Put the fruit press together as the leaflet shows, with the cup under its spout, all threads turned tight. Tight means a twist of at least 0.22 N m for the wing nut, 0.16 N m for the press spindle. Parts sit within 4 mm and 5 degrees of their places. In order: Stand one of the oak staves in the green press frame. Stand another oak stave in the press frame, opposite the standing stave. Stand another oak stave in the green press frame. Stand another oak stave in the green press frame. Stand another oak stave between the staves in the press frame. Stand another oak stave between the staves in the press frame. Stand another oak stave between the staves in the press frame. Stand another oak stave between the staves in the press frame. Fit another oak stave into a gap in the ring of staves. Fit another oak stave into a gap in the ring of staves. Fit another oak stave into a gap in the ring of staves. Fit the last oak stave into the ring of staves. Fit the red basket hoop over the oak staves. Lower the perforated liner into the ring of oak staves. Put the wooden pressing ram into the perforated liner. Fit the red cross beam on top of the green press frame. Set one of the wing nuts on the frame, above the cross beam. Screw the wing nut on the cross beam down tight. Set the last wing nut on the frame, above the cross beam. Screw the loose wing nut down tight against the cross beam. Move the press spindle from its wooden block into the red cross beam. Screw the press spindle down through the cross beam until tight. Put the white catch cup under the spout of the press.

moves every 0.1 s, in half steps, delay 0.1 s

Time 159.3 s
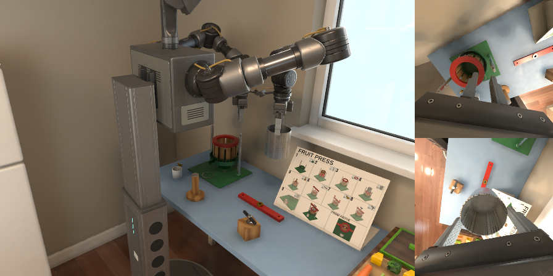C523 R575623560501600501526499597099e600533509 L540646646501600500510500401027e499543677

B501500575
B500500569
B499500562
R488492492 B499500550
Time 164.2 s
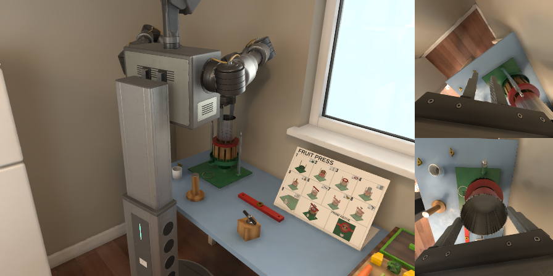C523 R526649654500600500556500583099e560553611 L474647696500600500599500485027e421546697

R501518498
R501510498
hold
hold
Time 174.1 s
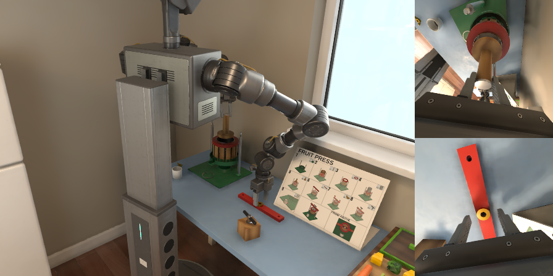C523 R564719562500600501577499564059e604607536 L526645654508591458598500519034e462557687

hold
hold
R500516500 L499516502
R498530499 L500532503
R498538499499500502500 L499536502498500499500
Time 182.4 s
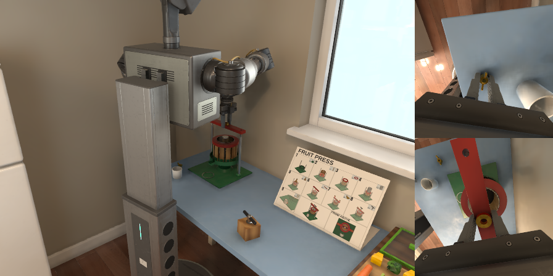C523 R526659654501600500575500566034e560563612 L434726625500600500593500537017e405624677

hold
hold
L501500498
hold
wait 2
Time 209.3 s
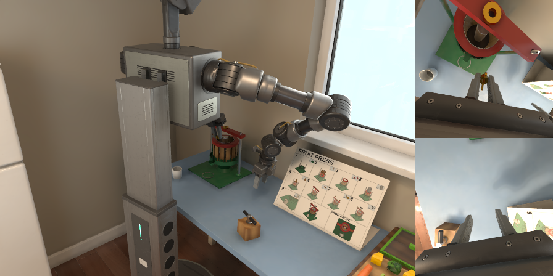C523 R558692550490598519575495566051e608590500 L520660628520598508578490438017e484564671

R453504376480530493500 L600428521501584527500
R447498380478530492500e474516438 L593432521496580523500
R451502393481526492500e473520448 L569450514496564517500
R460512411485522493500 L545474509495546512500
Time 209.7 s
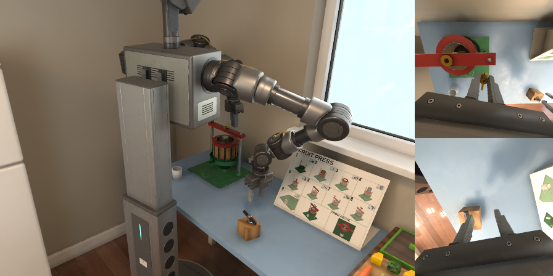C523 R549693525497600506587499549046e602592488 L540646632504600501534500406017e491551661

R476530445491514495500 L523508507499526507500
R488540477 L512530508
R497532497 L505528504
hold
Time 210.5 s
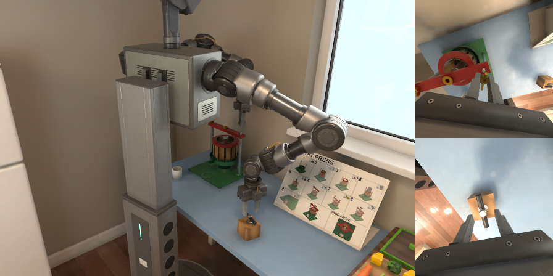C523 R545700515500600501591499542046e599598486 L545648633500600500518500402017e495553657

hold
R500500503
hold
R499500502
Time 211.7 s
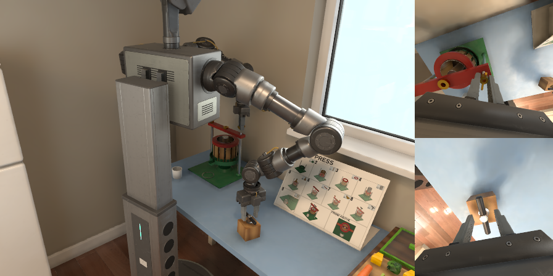C523 R545707515500600500591500542046e599602488 L545655632500600500519500402017e495558657

R498508499500500500460 L499522502
R498500499500500500470
hold
L500500500
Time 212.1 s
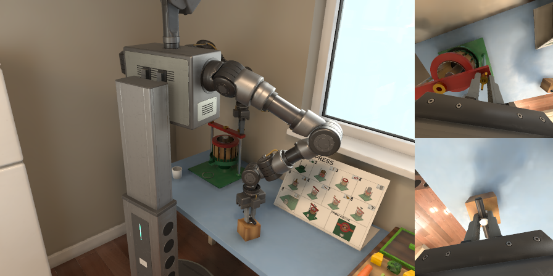C523 R544709515500600500591500542017e598604489 L545658633500600500518500402017e496561657

hold
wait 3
L500506500
L500510500500508500500
L500510500500546500500
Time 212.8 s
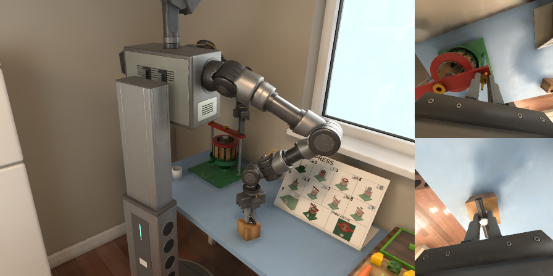C523 R544709515500600500591500542017e598604489 L545659633500600500518500402017e496562656

L500504500500588500500
L500504500500612500500e505482491
L500504500500610500527e501498498
L500504500500574500500
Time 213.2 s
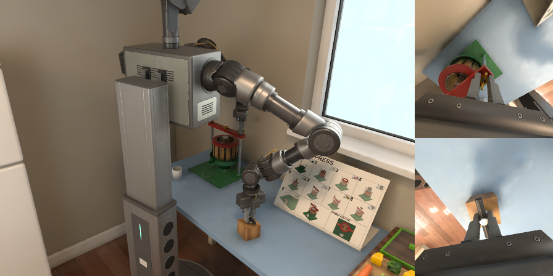C523 R544709515500600500591500542017e598604489 L545659633500600500470500404017e497559655

L502504501500534500500
hold
L500498500
hold
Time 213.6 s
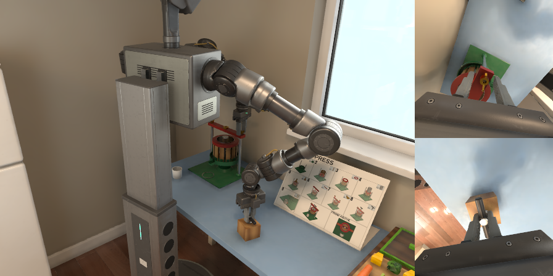C523 R544709515500600500591500542017e598604490 L545660633500600500441500420044e497559655

L500496500500500500506
L500488500
L499478502
L492482519500496500500
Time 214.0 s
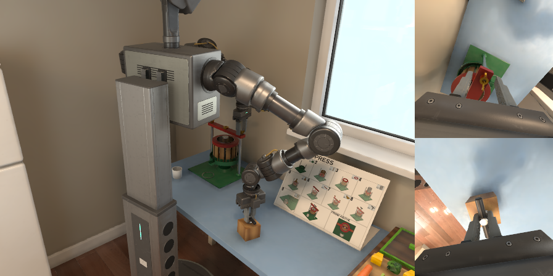C523 R544709515500600500591500542017e598604490 L545658633500600500441500420050e496557655

L489492538500492500500
L490500546500490500500
L495500543500490500500
L504500535500492500500
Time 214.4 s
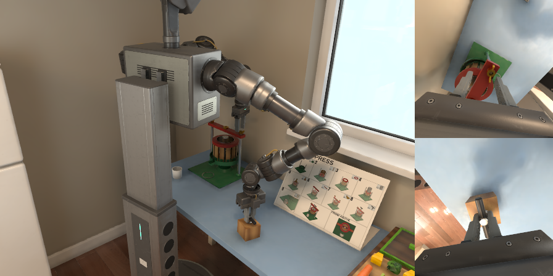C523 R544709515500600500591500542017e598604490 L543657638500600500444500417050e494556659

R500500500 L516500527500492500500
L529500519500490500500
L536500510500490500500
L539500497500490500500
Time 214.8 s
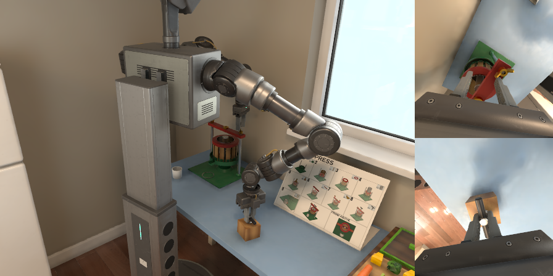C523 R544709515500600500591500542017e598604490 L546657644500600500450499413050e495558658

L539502485500492500500
L532502475501490498500
L521500468501490498500
L507500464500490500500
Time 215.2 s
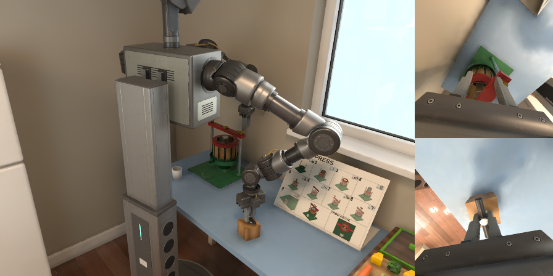C523 R544709515500600500591500542017e598604490 L553657641500600500456500410050e499560651

L494500466500492500500
L480500470500492500500
L471500478498490499500
L462500489498490499500
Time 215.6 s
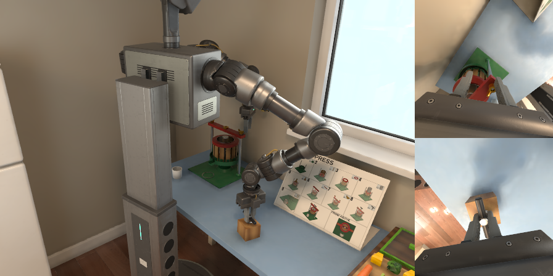C523 R544709515500600500591500542017e598604490 L552657635500600500461500408049e499560652

L456500499500490500500
L456500512500492500500
L459500520499492502500
L469500531499490502500
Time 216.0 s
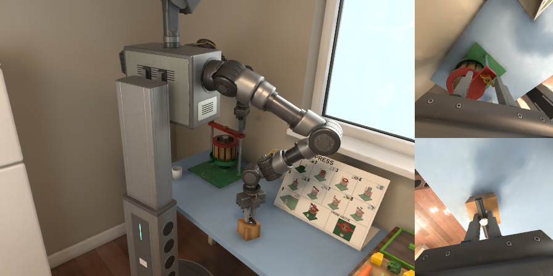C523 R544709515500600500591500542017e598604490 L545657635500600500467500406050e495560658

L479500534499490502500
L496500536502492501500
L510500532502492501500
L522500527502490501500
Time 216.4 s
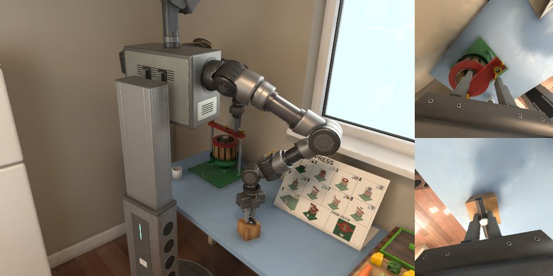C523 R544709515500600500591500542017e598604490 L541657641500600499473499404050e491560663

L530500520500490500500
L538500508501492498500
L541500498501492498500
L538500483501490498500
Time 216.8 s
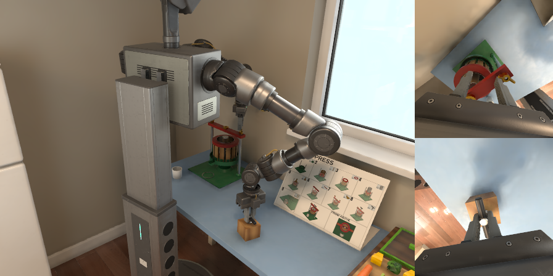C523 R544709515500600500591500542017e598604490 L547657645499600500479500402050e494561658

L532500475500490500500
L519502469500490500500
L504500467500490500500
L490500468498490499500
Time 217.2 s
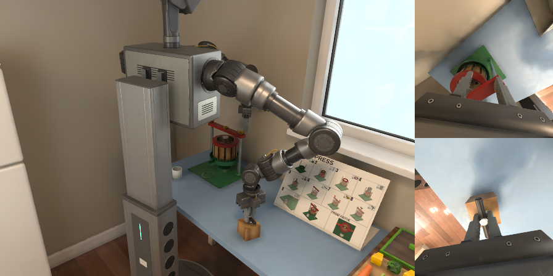C523 R544709515500600500591500542017e598604490 L552657640499600500486500401049e498562653

L479500469498492499500
L467500477498492499500
L460500485500492500500
L471500494500494500500
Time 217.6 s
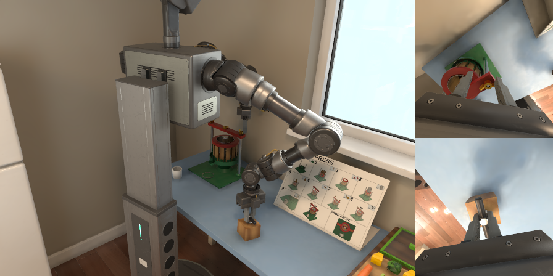C523 R544709515500600500591500542017e598604490 L548657635500600500492500400049e495563657

L484500497
hold
hold
hold
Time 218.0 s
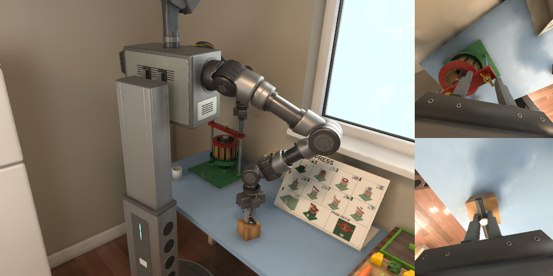C523 R544709515500600500591500542017e598604490 L545657634500600500494500400050e495563658

L484500507500496500500
L468500513500492500500
L463500522500490500500
L471500528500492500500
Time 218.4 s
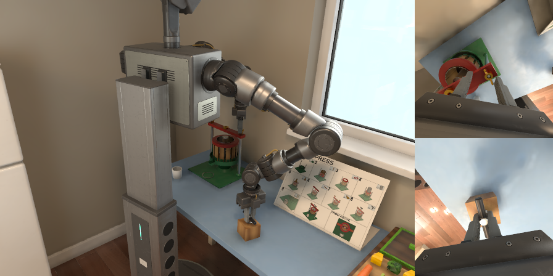C523 R544709515500600500591500542017e598604490 L541657636500600500498500400050e491563663

L483500533500492500500
L497500534500492500500
L513500532500490500500
L525500529500490500500
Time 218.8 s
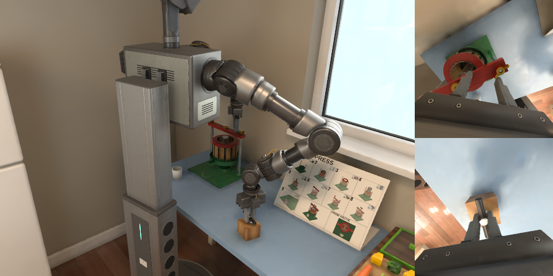C523 R544709515500600500591500542017e598604490 L539657642500600500503500400050e489563666

L534500518500490500500
L540500508502490501500
L541500495500490500500
L537500484500492500500
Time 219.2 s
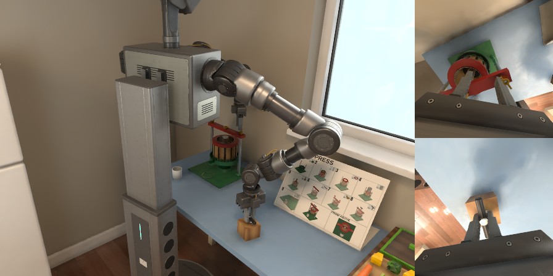C523 R544709515500600500591500542017e598604490 L545657645500600500510500401050e493564661

L525500477500492500500
L513500469501492498500
L500500466501490498500
L488500464500490500500
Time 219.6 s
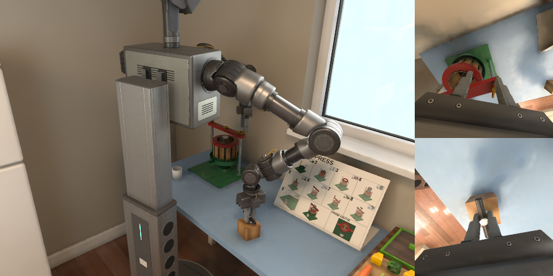C523 R544709515500600500591500542017e598604490 L550658640500600500516500401049e496565656

L475500468498490499500
L464500475498490499500
L456500487500490500500
L453500497499492502500e478490529
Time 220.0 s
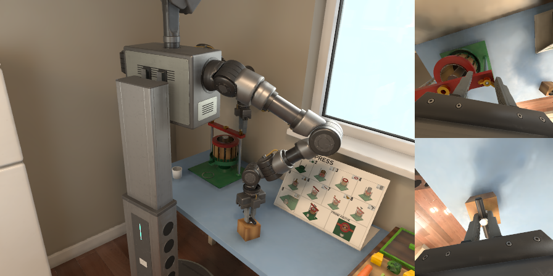C523 R544709515500600500591500542017e598604490 L545658635501600500523500403050e493565660

L457500508499492502500e480482530
L465500520500492500500e478482529
L477500527500492500500e479490524
L487500534500490500500e485498518
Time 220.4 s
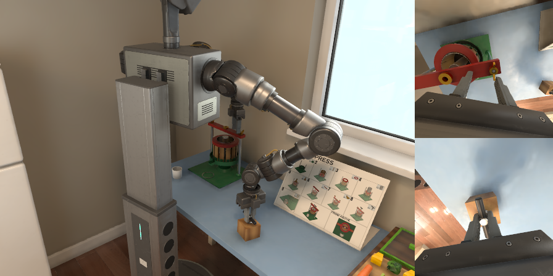C523 R544709515500600500591500542017e598604490 L537658637501600500529500404050e489562666

L502500535499490502500
L517498535500490500500
L528504526500492500500
L536500520502490501500
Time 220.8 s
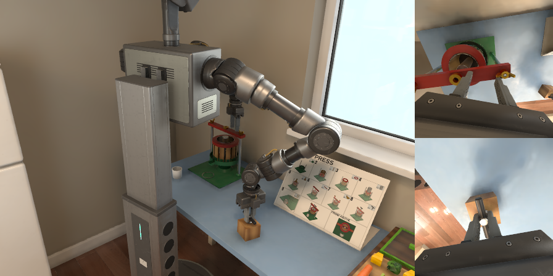C523 R544709515500600500591500542017e598603490 L537658642500600499534499406050e488563667

L540500508502490501500
L539500497501490498500
L533500483501492498500
L522500474501492498500
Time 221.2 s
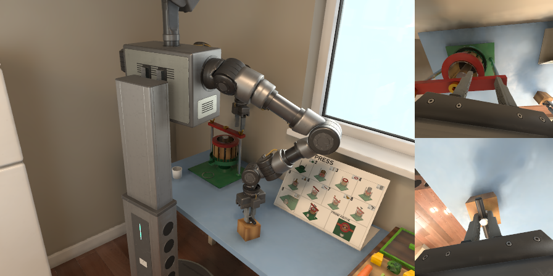C523 R544709515500600500591500542017e598603490 L544658644499600500540500408050e492564662

L510500467500490500500
L498500462500490500500
L484500463500490500500
L476500467498492499500
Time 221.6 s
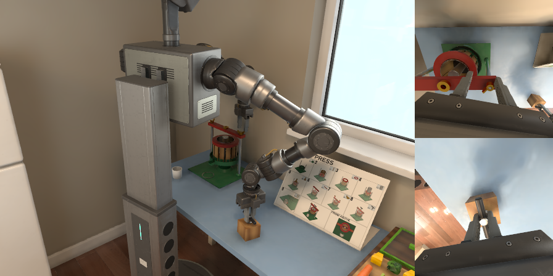C523 R544709515500600500591500542017e598603490 L547658638500600500547500412050e495565658

L484500473498494499500
L497500479500492500500
L504500485500460500500e508500491
L502500494500422500500e501502498
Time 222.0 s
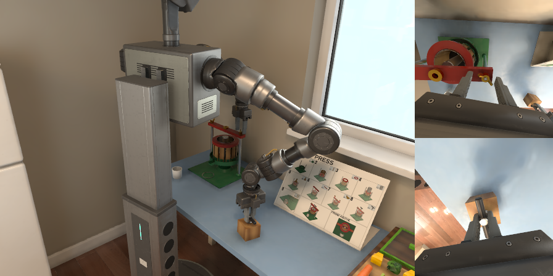C523 R544709515500600500591500542017e598603490 L544658633500600500553500415050e495566658

L500500500499402502500e500498500
L500498503500396500500e503500500
L499500502500396500500e501498498
L497500500500402500500
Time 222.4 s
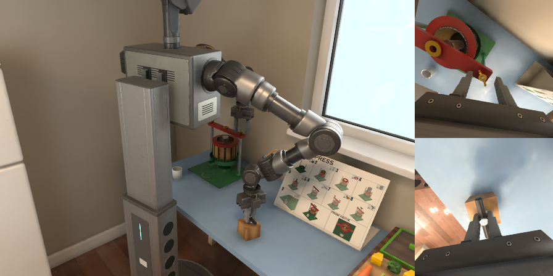C523 R545709515500600500591500542017e598604489 L545658632500600500594500466050e495566658

L499498502500436500500e500504503
hold
L500500500500496500500
hold
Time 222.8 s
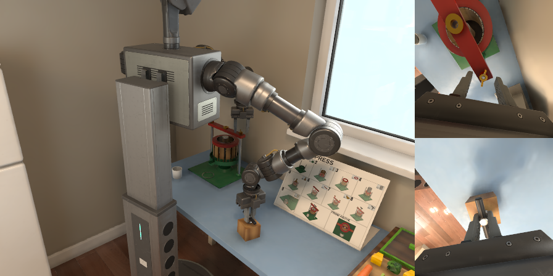C523 R544709515500600500591500542017e598604489 L545658633500600500600500503050e494566658

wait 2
L499510502500500500482
L499518502500500500460
L499516502500500500460
L500506500500500500460
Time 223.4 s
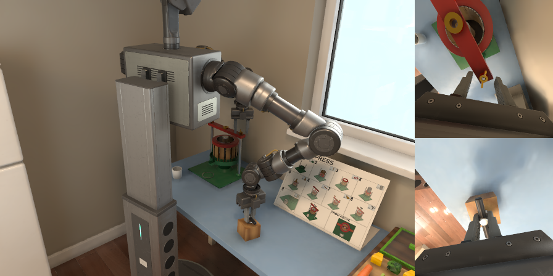C523 R544709515500600500591500542017e598604489 L545660633500600500600500503034e495568658

hold
hold
hold
L500500500500508500500
L502500501500544500500
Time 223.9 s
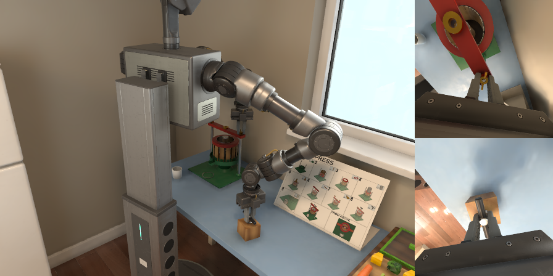C523 R544709515500600500591500542017e598604489 L544661633500600500600500503017e495568658

L502500501500582500500
L500500500500606500500e506468490
L500500500500612500500
L500500500500612500500
